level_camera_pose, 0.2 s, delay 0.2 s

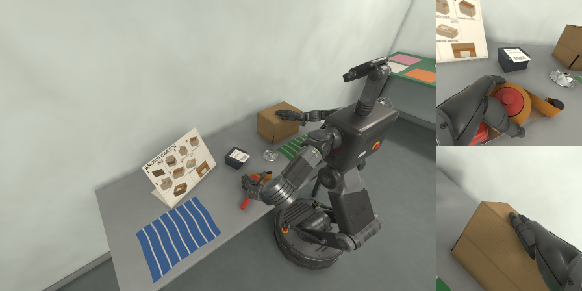R 409 938 1226, -34 90 28, -66 -44 61, 29, tips 56 104 74, 27 143 97, 4 153 102, -18 145 97, -40 123 85. L 139 1033 796, 47 74 48, 72 0 -70, 96, tips 16 11 123, 21 -111 121, 3 -109 124, -13 -107 121, -27 -100 105. Base. Camera 1876, -5 67 74, 100 8 0
R602735556466590528434456561029t500500500i500500500m500500500r500500500l500500500 L535758449547574548572500430096t500500500i500500500m500500500r500500500l500500500 B500500500

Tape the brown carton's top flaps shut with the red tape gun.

R602736556468591526433459562026i500498503m501495505r500497504 L534754450547574548572500430090t496470502i500521505m501517502r502509502l499497498
